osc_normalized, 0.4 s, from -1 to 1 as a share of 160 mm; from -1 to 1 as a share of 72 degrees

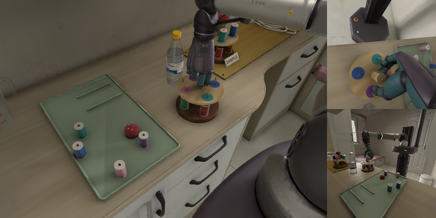R 473 -226 149, 32 -29 -90, -66 62 -43, 40, tips 14 20 124, 24 74 125, 6 74 125, -10 41 66, -22 40 59. Base. Camera 80 247 613, 54 -43 -72, -61 -79 2

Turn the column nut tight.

[-0.001, -0.009, -0.004, -0.002, 0.001, 0.681, 0.17, 0.000, 0.000, 0.000, 0.000, 0.000, 0.000, 0.000, 0.000, 0.000, 0.000, 0.000, 0.000, 0.005, -0.006, 0.006, 0.000, 0.000, 0.000]
